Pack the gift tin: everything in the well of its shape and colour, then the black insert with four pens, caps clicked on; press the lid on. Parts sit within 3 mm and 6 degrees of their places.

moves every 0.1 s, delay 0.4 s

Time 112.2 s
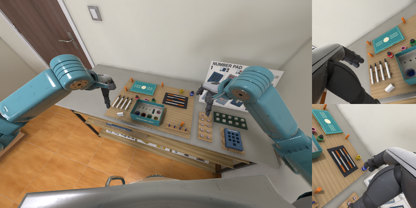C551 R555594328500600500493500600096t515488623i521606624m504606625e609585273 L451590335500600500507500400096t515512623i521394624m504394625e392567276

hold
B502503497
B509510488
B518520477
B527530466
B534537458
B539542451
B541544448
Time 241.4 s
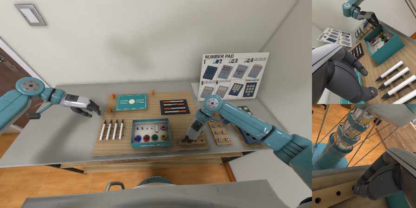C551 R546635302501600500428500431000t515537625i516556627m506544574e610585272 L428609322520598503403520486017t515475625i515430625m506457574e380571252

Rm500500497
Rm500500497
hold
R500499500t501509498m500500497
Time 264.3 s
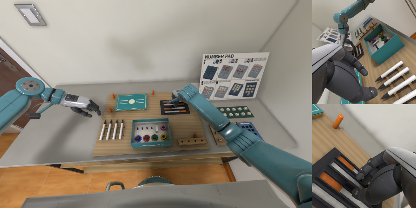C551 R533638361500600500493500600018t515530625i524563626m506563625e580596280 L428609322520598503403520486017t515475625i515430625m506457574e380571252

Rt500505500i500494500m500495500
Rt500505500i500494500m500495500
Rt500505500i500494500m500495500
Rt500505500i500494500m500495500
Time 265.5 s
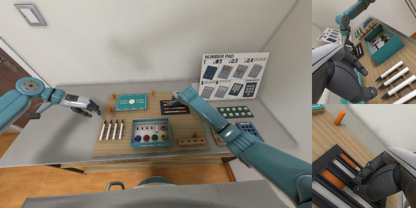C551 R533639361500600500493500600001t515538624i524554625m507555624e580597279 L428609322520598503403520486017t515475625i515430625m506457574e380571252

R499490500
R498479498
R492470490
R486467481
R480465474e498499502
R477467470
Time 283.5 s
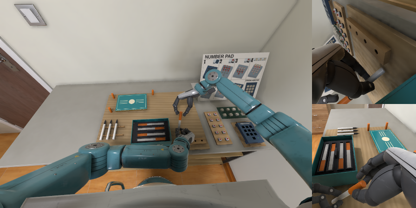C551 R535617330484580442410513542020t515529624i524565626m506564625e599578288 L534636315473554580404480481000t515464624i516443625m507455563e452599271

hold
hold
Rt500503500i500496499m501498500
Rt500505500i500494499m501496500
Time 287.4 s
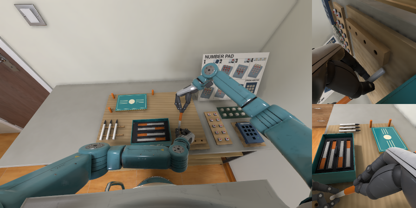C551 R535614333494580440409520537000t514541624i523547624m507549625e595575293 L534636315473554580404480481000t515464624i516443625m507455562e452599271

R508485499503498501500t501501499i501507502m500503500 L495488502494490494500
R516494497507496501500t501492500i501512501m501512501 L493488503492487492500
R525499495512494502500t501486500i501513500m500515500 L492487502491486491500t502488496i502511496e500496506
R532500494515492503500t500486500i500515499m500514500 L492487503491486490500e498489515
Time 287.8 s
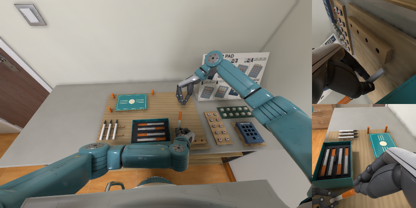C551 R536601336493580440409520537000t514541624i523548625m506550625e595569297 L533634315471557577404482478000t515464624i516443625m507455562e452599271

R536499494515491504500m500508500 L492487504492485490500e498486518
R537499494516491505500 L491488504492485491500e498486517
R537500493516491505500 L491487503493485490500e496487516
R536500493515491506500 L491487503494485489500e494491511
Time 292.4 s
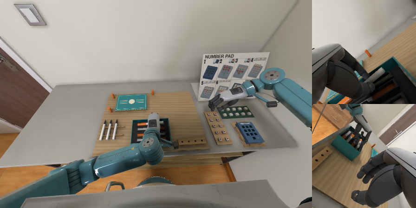C551 R578609331480598500402480500025t515526624i524567625m506567625e625568266 L502627321505591540512540409003t515466624i516441626m507455562e433606258

hold
hold
hold
Lt501502500
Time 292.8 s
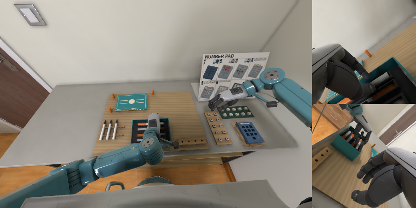C551 R578609331480598500402480500025t515526624i524567625m506567625e625568266 L502627321505591541512540409006t515468624i516439626m507455562e433606258

hold
L500501499
hold
Lt500502501
Lt500503501
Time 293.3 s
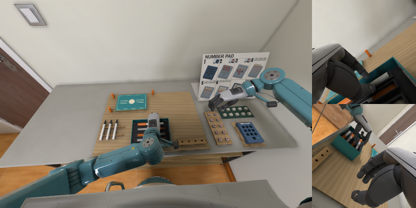C551 R578609331480598500402480500025t515526624i524567625m506567625e625568266 L502627321505591541512540409006t516468624i516439626m507455562e433606258

hold
L500499500
L500492500t499504501
L500485500
L500482500t499500500m500501503e502496507
L501484500t500498500m500501504
L500490500m500501508
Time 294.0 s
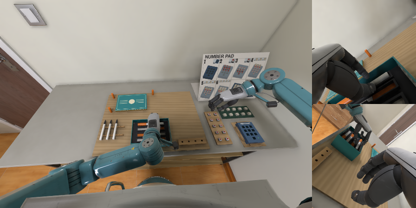C551 R578609331480598500402480500025t515526624i524567625m506567625e625568266 L502626321505591540512540409007t516469624i516439626m507455562e433606258

Li499500500
Lm500500504
Lm500500502
Li500499500m500501503
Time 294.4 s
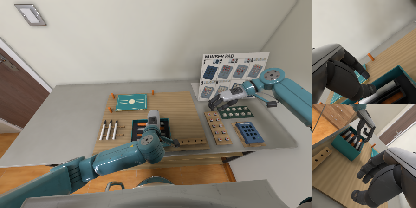C551 R578609331480598500402480500025t515526624i524567625m506567625e625569266 L502620321505591540512540409007t515469625i516438626m507456567e434605260

Lt500504501i500493502m499501507
Lt499517502i499479502m499499521
Lt500533501i505467501m497471546
Lt500538498i507467498m498447547
Lt501529496i507476496m500445530
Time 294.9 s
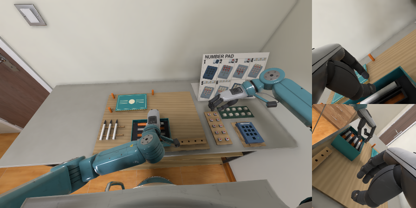C551 R577609331480598500402480500025t515526624i524567625m506567625e625569266 L502619321505591541512540409007t515469625i515436626m506458574e434605260

Li505488497m503460509
Lt500506498m503480500
hold
hold
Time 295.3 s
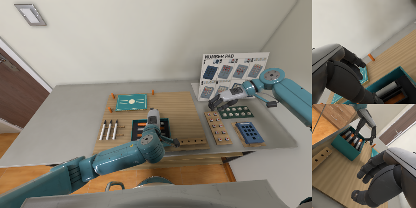C551 R577609331480598500402480500025t515526624i524567625m506567625e625569266 L502620321505591540512540409085t515506625i521399626m504413625e434605260

Rt500496501i500506501m500497498
Rt500484503i498519503m499484486
Rt500471501i495530501m499479470
Rt500467498i495531497m499481459
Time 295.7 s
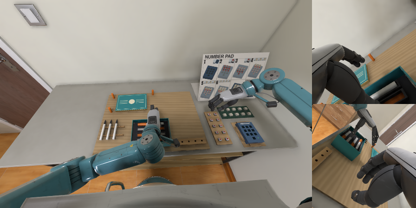C551 R578609331480598500402480500025t515526624i524567625m506567625e625569266 L502620321505591541512540409096t515512623i524395624m507394625e434605260

Rt501475496i494521495m501492465
Ri496510497m501497482
Rm501499494
Rm500500496
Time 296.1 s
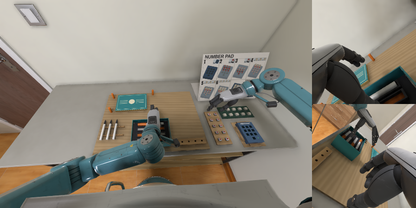C551 R578609331480598500402480500054t515501626i520596627m505545596e625569266 L502620321505591541512540409096t515512623i524395624m507394625e434605260

Ri499500500
hold
R496500499t499510501i499496501 L497498502499501500500t500490502i500504501m500505500
R484500498t500516502i500490502 L488491506498504500500t500485502i500510501m500510500
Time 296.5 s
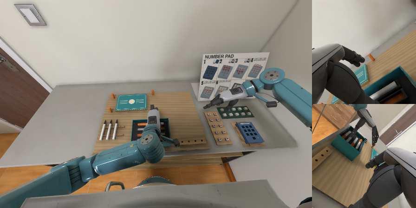C551 R578609331480598500402480500072t516488623i516606624m506543577e625569266 L502620321505591541512540409096t515512623i524395624m507394625e434605260

R471500496t500517501i500489501 L476488511496508501500t500484501i500512501m500512500
R457500495500499500500t500514500i500488500 L462492516494512502500t500488500i500511500m500512500
R449500494t500512500i500489500 L452497521492514503500t500490500i500510500m500512500e443476507
R445500493500499500500t500513500i500487500 L449499522492514503500t500488500i500510500m500512500e440469505
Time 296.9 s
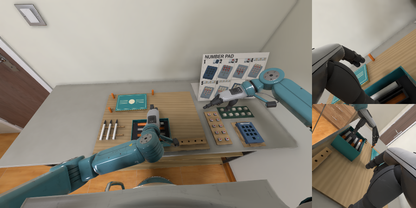C551 R575609331480598500402480500062t515496624i515601625m506544574e624569266 L500618322506592539510538408091t515505624i524399626m507398625e431604261

R445500493t500514500i500487500 L448499523492514502500t500485500i500511500m500512500e443465502
R445500493t500511500i500488500 L449499522492515503500i500511500m500512500e449462499
R445499493500499500500t500509500i500488500 L448499522492515503500t500490500i500511500m500512500e456461498
R445499493t500508500i500488500 L448499522493514504500t500493500i500512500m500512500e464462498
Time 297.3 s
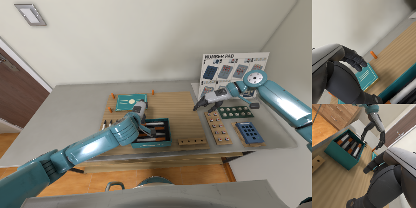C551 R555609328481598499402481499038t515512624i515586625m506544574e620574270 L482616329509596528491529405061t515490625i523413626m507413625e410595264

R445500492t500498500i500499500 L449500522493514504500t500499499i500502499m500502499
R445500493501499500500t500504499i500495499m500500499 L449500523493514504500t500501500i500502500m500501500
R445500493t500502500i500496500m500500501 L450502522493514505500t500501500i500501500m500501500
R445500493500499500500i500496500 L453508520493514505500t500495500i500505500m500505500
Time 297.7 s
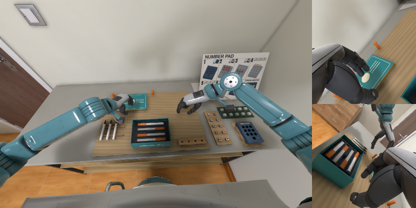C551 R531609325482598499402482498018t515525624i515571625m506543574e610579278 L460616338508599515469517406034t515477625i524427626m507428626e390578263

R445500493t500503500i500496500m500500501 L461514517494513504500t500499500i500502500m500501500
R445499493t500503499i500497499m500500499 L474518512496510503500t500498500i500502500m500501500
R445499493t500501500i500499500m500501500 L486517506498506503500t500495499i500503499m500503499
R445500493501499500500t500501500i500499500 L494509502t500499500i500501500m500501500
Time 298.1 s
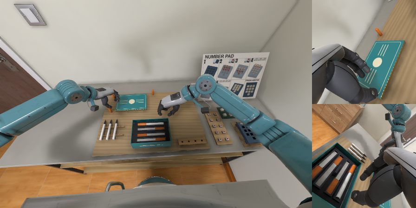C551 R508609322482598499402482497013t515527624i515567625m506543574e595584286 L438617347503600504450505414031t515476624i524430626m507431625e384567264

R445500493t500505499i500495499m500500498 L498503500500501501500t500495499i500503499m500503499
R445501492500499500500t500499500i499500500m500499500 Lt500502500i500499500m500499500
R447507493t500502500i500498500
R451518494t500498501i500502501m500500501 Lm500499501
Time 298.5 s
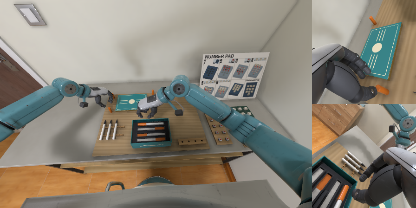C551 R484609319482598499402482496010t515529624i516565625m506544574e577586292 L430623350500600500441500419024t516472624i524433625m507433625e386567266

R456528494501499500500
R460534494e469496498
R466534495e476490502
R477528498e482491503
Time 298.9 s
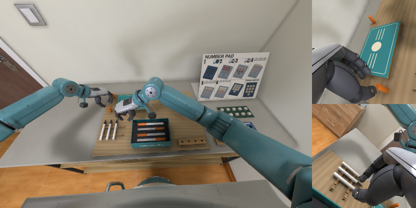C551 R461613316483599498402483495007t515531624i515563625m506543574e557586294 L430623350500600500441500419026t515473624i524433625m507433625e386567267

R487519499500500501500e489494501
R495510500e495498500
hold
hold
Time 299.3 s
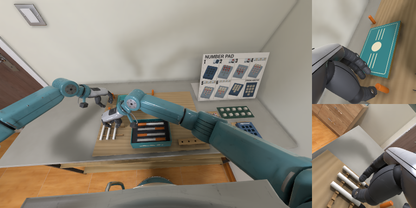C551 R447626313484599499402484494009t515530624i516564626m506543574e545583293 L430623350500600500441500419026t515474624i524432625m507433625e386567267

hold
R500508500e500499501 L500508500
R500516500e500498502 L500516501
R501520500e499497502 L500520501
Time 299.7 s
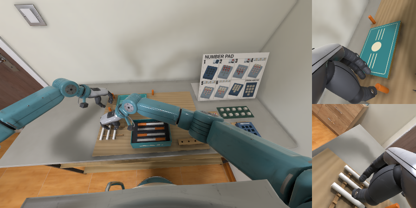C551 R445629313483599499402483494009t515530624i516564626m506543574e544582293 L430623350500600500441500419026t515474624i524432625m507433625e386568267

R501519500e498497502 L500519500
R501517500e498497502 L500517500
R500515500e497498501 L500516500
R500509501e497498501 L500509500
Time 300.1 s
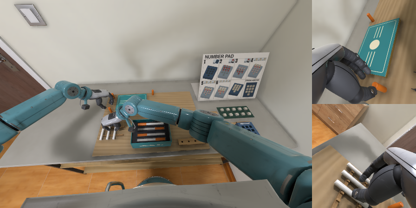C551 R445634313483599499402483494009t515530624i516564626m506543574e544582294 L430629350500600500441500419026t515474624i524432625m507433625e387570267

Re499499500
hold
Rt500503500i500497500 Lt500498501i500501501m500503500
Rt500506500i500495500 Lt500496501i500503501m500506500
